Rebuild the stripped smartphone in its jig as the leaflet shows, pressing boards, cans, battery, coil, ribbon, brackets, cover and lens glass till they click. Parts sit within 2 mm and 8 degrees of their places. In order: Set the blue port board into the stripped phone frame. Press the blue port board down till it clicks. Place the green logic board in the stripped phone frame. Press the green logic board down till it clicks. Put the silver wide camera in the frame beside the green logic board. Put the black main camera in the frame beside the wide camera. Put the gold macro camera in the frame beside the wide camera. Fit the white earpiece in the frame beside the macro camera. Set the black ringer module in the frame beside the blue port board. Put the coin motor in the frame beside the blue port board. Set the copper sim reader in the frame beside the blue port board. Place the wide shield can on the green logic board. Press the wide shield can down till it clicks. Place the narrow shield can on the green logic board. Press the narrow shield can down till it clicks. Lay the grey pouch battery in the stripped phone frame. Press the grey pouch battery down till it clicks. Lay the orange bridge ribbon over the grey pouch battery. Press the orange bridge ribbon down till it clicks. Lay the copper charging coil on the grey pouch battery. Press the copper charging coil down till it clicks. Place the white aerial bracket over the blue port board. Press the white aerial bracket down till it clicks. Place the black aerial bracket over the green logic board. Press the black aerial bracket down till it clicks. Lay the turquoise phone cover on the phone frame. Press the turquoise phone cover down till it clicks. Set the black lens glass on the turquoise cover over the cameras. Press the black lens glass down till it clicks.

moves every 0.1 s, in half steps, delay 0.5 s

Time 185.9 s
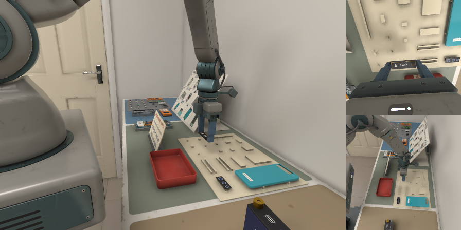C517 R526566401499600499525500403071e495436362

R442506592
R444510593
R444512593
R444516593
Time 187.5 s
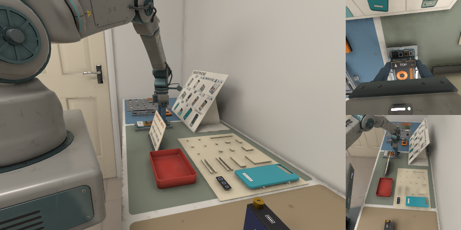C517 R487575466499600498525499403071e472464398

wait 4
R498504499
R498508499
R498510499
R499508502
R500508500
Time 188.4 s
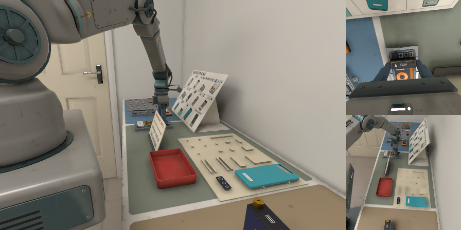C517 R487575466499600499525499403071e472464398

R500506500
R500504500
R500502500
hold
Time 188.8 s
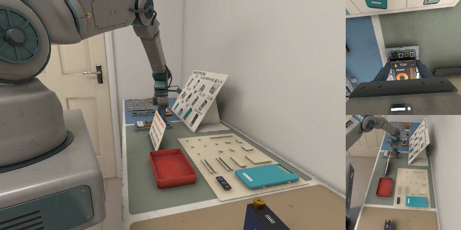C517 R487577466499600499525499403071e472465398

R500500500501500498503
hold
R500500500500500500500
R502496499
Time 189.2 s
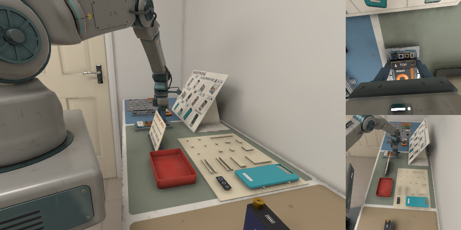C517 R487578466499600499525499403071e472466399

R501490498
R500488500
R500490500
R500494500
hold
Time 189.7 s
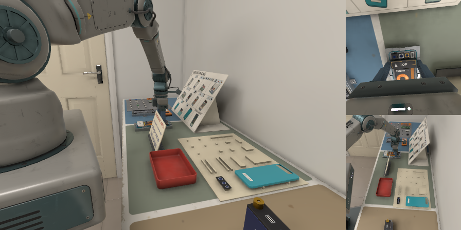C517 R487578466500600499525499403074e472466399

hold
hold
R500500500500500500460
R501500498500500500460
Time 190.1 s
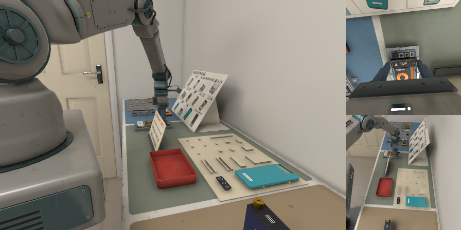C517 R487576466500600499525499403074e472465398

R501500498500500500460
R500500500500500500466
R500500500
hold
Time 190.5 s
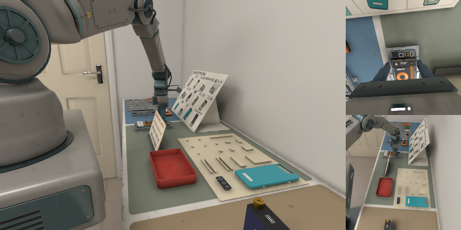C517 R487576466500600499525499403059e472464398

hold
hold
hold
hold
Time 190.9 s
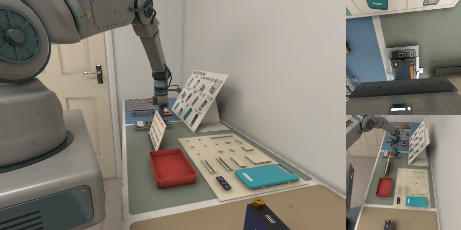C517 R487576466500600499525499403000e472464398

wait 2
R500502500
R500506500
R500510500
R500512500
R501516498
R501522498
R501528498
R501530498
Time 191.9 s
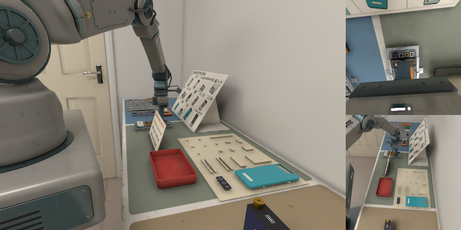C517 R487577466500600499525499403000e472465398

hold
hold
R501498496
R507472489
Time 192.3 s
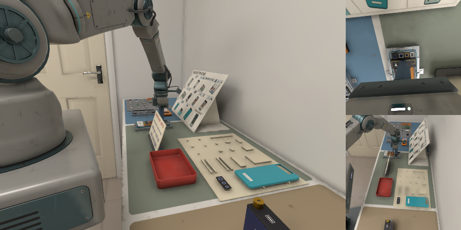C517 R487577466500600500525500403000e472466399

R529456462
R549454433500500500540e537434454
R565468414500500500540
R569478413500500500540
R568482411500500500540
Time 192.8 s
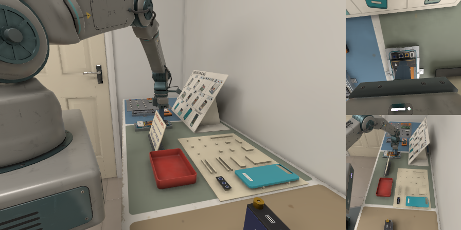C517 R487577466499600499525499403000e472464398

R568482411500500500537
R568484409
R570484409500500500500
R568486409
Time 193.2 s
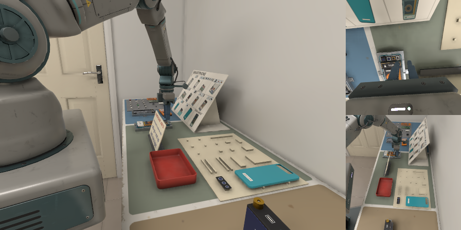C517 R498569452500600499525499403047e480451388

R568490409
R568494409
R570496409
R570498409
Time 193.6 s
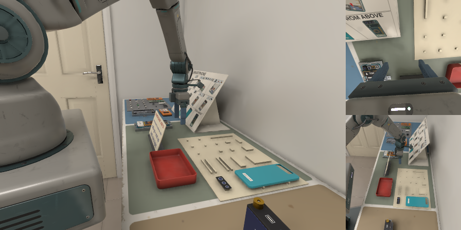C517 R512565433500600500525500403084e488442376

R568500409e539494440
R568504409e540498438
R568504409e538502442
R568508411e536506443
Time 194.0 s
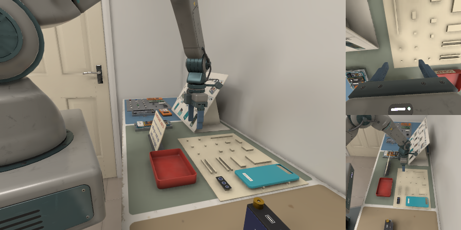C517 R526563414499600500525500403084e496438364

R568510411
R568510409
R568510409
R566510410
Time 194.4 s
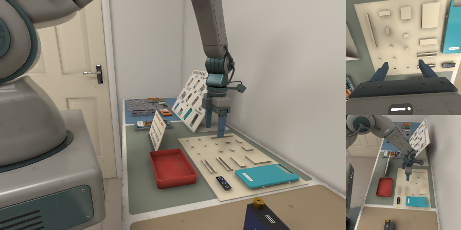C517 R539563397499600500525500403084e502437354

R564512416
R546520438
R526526464
R510524486
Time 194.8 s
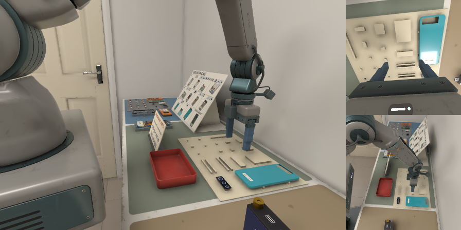C517 R555565375499600500525500403084e511440339

R503516497
R500508500
hold
hold
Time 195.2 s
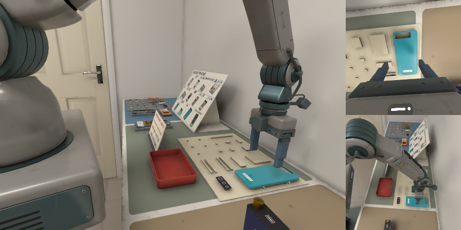C517 R566569360499600500525501403084e517445331

hold
hold
hold
hold
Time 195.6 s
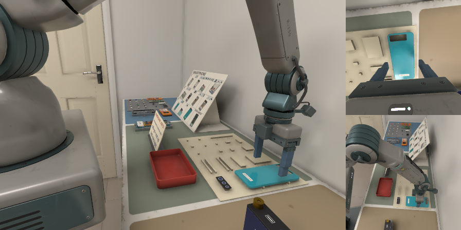C517 R567572359499600500525500403084e517446331

R499520502
R499538502
R499540502
R502526501
R500514500
R500508500
hold
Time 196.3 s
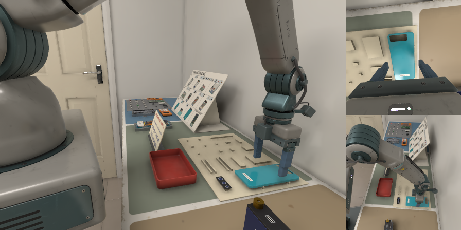C517 R567573359499600500525500403084e518447332

hold
R501500498500500500489
hold
R500500500
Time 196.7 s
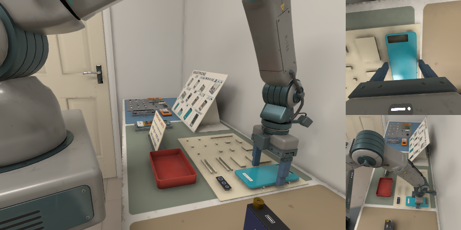C517 R567580360499600500525500403084e520451333

hold
R500500500500500500496
hold
hold
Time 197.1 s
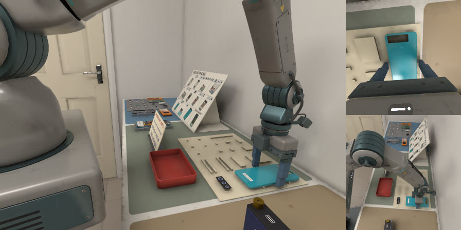C517 R567580360499600500525500403075e520452333

R497470505
R490444514
R470438542
R450452569
R439462589e463466546
R434466592
R434468590
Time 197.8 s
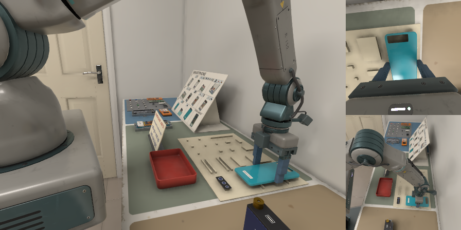C517 R566574361500600500525500403075e518447333

R436470590
R436470590
R436470590
R436470590
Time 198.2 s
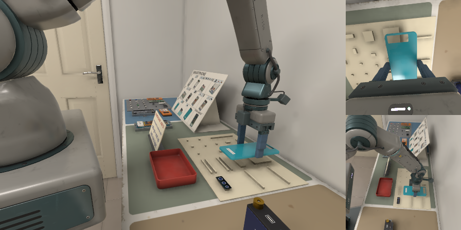C517 R554565377500600500525500403075e510440342

R436470590
R436468590
R436468590
R434470590
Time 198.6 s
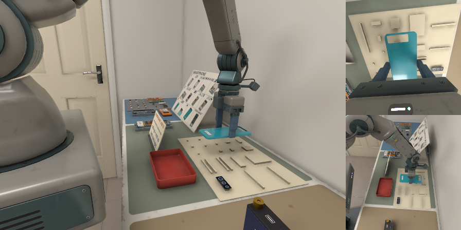C517 R541559396500600500525500403075e501435353

R436470590e467502537
R434474590
R432480589
R427490588
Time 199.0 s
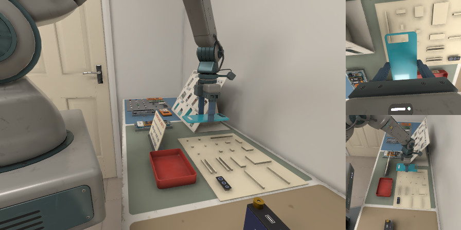C517 R529553413500600500525500403075e494434360

R425496587
R424506583
R422516580
R419526576
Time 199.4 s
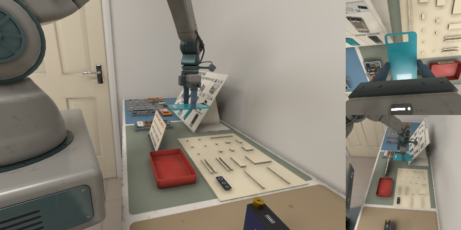C517 R514547434500600499525500403075e485435371

R418532573
R419538571
R422544568
R432560558
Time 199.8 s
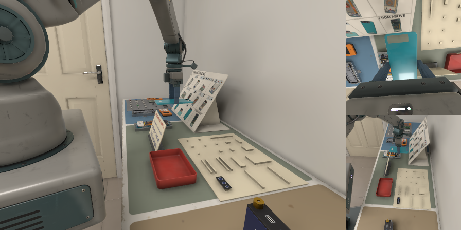C517 R498548452500600499525499403075e477441382

R449572544
R470570525
R487556511
R498536501
